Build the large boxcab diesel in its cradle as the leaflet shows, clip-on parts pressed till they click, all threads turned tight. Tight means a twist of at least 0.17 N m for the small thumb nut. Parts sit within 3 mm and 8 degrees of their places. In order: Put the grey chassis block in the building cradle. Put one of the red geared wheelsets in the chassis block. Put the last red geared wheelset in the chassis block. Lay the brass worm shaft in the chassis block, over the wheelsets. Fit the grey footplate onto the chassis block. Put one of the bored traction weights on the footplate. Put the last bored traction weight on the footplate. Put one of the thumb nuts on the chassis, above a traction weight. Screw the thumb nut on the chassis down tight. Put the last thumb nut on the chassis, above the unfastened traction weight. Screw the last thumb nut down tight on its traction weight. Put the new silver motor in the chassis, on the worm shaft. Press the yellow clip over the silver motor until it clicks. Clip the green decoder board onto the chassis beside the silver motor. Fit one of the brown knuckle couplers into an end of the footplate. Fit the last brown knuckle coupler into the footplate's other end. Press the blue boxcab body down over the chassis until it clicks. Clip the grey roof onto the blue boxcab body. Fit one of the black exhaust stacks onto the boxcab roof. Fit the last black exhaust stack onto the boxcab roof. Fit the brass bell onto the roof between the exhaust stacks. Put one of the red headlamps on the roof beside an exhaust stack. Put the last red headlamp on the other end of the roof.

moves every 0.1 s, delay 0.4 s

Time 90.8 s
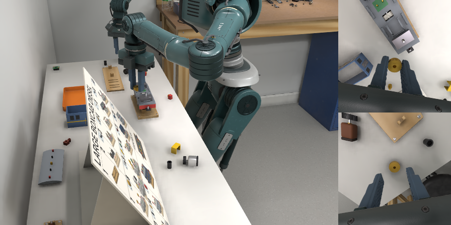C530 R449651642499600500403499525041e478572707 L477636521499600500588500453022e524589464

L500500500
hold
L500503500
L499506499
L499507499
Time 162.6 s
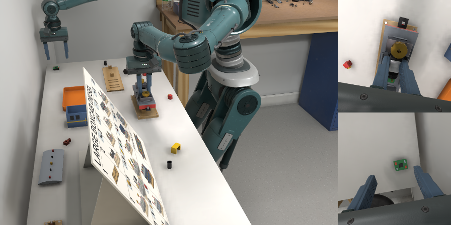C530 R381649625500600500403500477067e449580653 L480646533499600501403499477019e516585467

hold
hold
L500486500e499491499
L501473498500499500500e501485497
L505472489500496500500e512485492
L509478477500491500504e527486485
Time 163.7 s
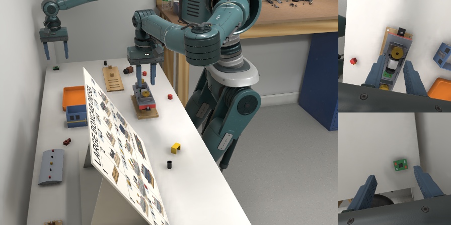C530 R381650625500600500403500477067e449580653 L483634526498600501405499468034e522579463

L519509452499482500500
L519509452500482499500
L519509452500482499504
L519509455499483500500
L517510459499485500500
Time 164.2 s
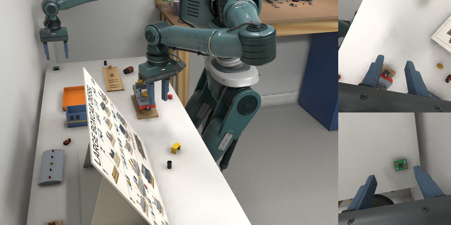C530 R381650625500600500403500477067e449580653 L494638499498600501422499438039e553576457

L513516468500488500500
L509521478500492500500
L505514488499496500500
hold
L500500500
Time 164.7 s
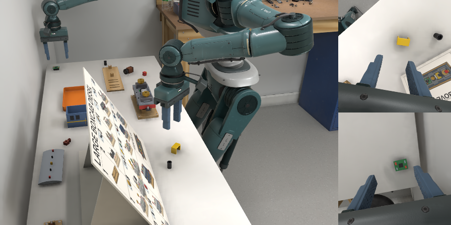C530 R381649625500600500403500477067e449580653 L504644475499600501445500416043e575571460

hold
L500503501
L500514500
L501525499500499500500
L501525499
L501519499
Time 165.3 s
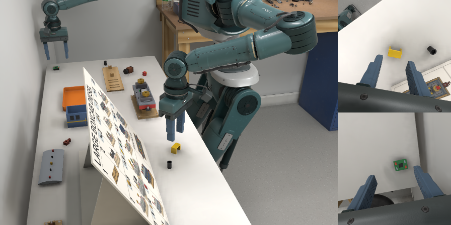C530 R381650625500600500403500477067e449580653 L506649471499600500450499413043e577570461

L500510500
L500503500
hold
L500500500500500500460
L500500500500500500460
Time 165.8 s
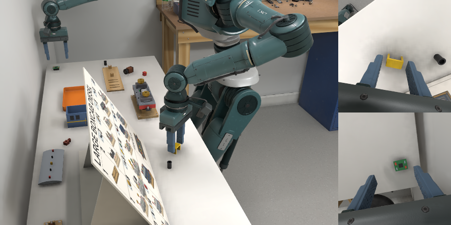C530 R381650625500600500403500477067e449580653 L506659470499600500451499413043e573571460

L500500500500500500460
L500500500500500500467
hold
hold
hold
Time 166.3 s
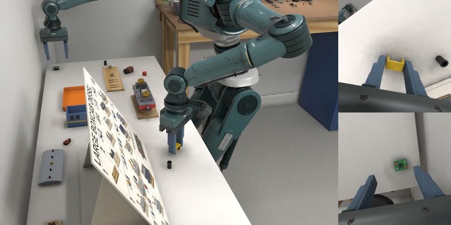C530 R381650625500600500403500477067e449580653 L506660470499600500451499413028e573572460

hold
L500487500
L499474501e512498503
L497466506500502500500e512500502
L495466514500505500500
L489473528500510500500
L483482541500515499500
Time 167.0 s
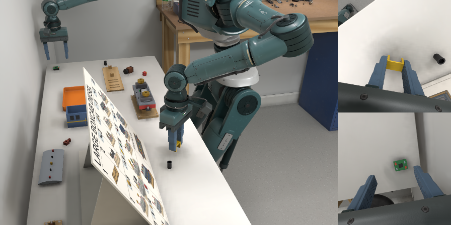C530 R381650625500600500403500477067e449580653 L506656470499600500451499413027e574571460

L480487548500518499500
L479490550500519500500
L479491551501519500500
L479492551501519500500
L479492551500518500500e439506503
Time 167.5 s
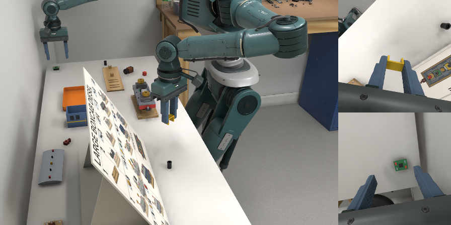C530 R381650625500600500403500477067e449580653 L500641485499600500435499424027e572572459

L479491550500518500500e438504508
L480492548500518500500
L482496546500517500500
L485505537500514500500
L489512526500510500500
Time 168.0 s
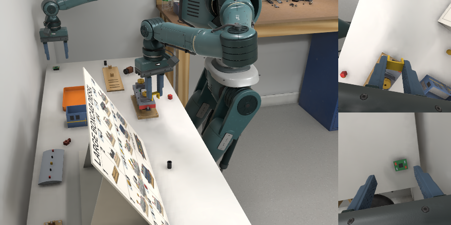C530 R381650625500600500403500477067e449580653 L489636513499600499412499452027e543577457

L495510513501505500500
L498504504
hold
L500500500
hold
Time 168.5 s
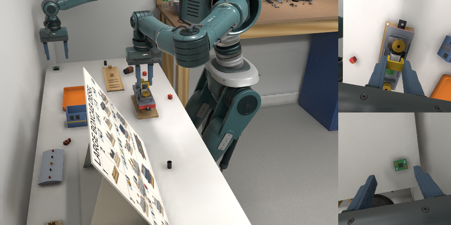C530 R381650625500600500403500477067e449580653 L481638533500600499403499476027e515581466

L500502499
L500506499500501500500
L500511499
L500513500
L500512500
L500509500
L500505500
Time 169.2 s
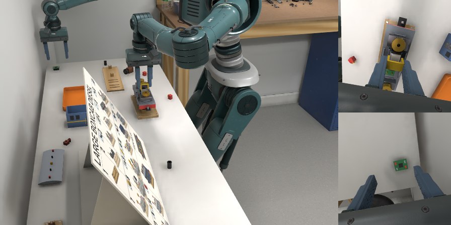C530 R381650625500600500403500477067e449580653 L480640533499600500403499477027e515583467

hold
hold
L500505500
L500508500
L500511500
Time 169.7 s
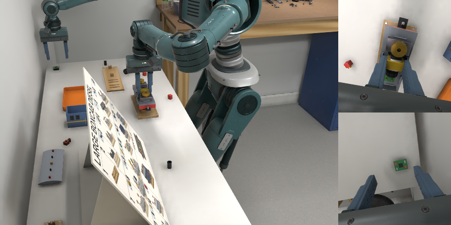C530 R381649625500600500403500477067e449580653 L480645533499600500403499477027e515585467

L500514500500500500500
L501515500
L500513500
L500506500
L500499500
L500498500
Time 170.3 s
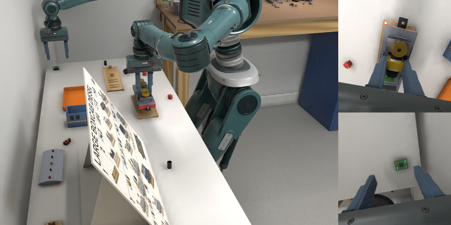C530 R381649625499600500403499477067e449580653 L480645533499600499403499477027e515585467

hold
hold
hold
L500498500500500500512
hold
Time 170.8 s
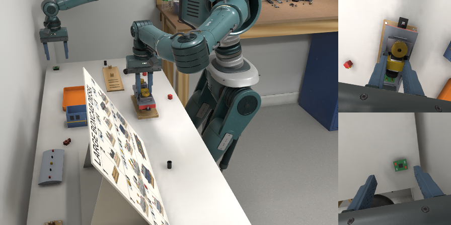C530 R381650625500600500403500477067e449580653 L480645533499600500403499477027e515585467

hold
hold
hold
hold
R500514500 L495485495500493500500
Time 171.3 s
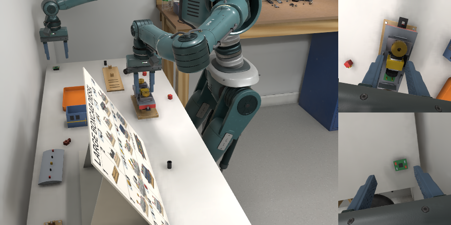C530 R381649625500600500403500477067e449580653 L480644533499600500403499477039e515585467

R500527500 L488473489501484501500e505484495
R500527500 L475482479503470501500
R500519500500500500460 L465498470504457502497
R500511499500500500460 L460507465504450503500
R500504500500500500460 L458510464503449505500
R500500500500500500460 L459511464502449505500
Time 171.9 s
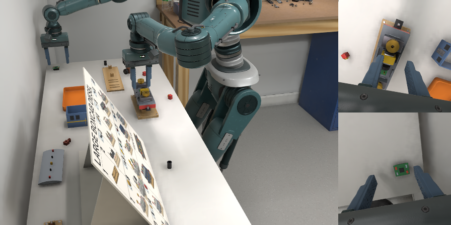C530 R381657625500600500403500477067e449583651 L476637530498600501408498460039e516582466

R500500500500500500460 L459512463501449506500e498503501
R500500500500500500464 L458512462500449506500e492503504
L458511462499449506496e485504508
L459511462498449506500
L460511461497449506500
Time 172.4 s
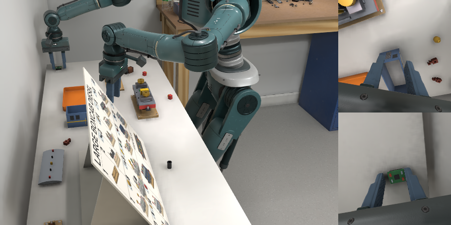C530 R381661625500600500403500477031e450587648 L454641510489599502480500402036e520583464

L460511461495449505500
L464510465495453504500
L478506479496471503500
L493502493498490501500
hold
